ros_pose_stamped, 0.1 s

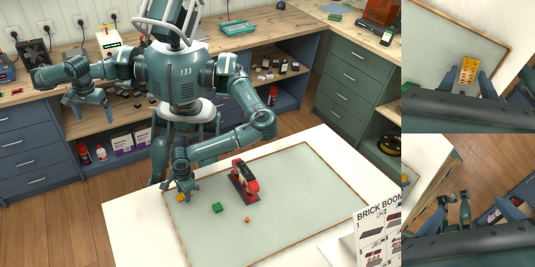R 345 -234 286, 0 0 -100, 0 -100 0, 110. L 435 104 21, 0 0 -100, -72 -70 0, 46. Base. Camera 1065 306 958, -71 -15 -68, -18 98 -2
right_pose: {position: {x: 0.3448, y: -0.2339, z: 0.2859}, orientation: {x: -1.000, y: 0.000, z: 0.000, w: 0.000}}
right_gripper: {position: 0.1100}
left_pose: {position: {x: 0.4354, y: 0.1044, z: 0.0211}, orientation: {x: -0.921, y: 0.389, z: 0.000, w: 0.000}}
left_gripper: {position: 0.0465}
base: {forward: 0.0000, left: 0.0000, turn_left: 0.000}

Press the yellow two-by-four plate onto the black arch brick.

right_pose: {position: {x: 0.3448, y: -0.2338, z: 0.2859}, orientation: {x: -1.000, y: 0.000, z: 0.000, w: 0.000}}
left_pose: {position: {x: 0.4351, y: 0.1042, z: 0.0201}, orientation: {x: -0.921, y: 0.389, z: 0.000, w: 0.000}}
left_gripper: {position: 0.0215}
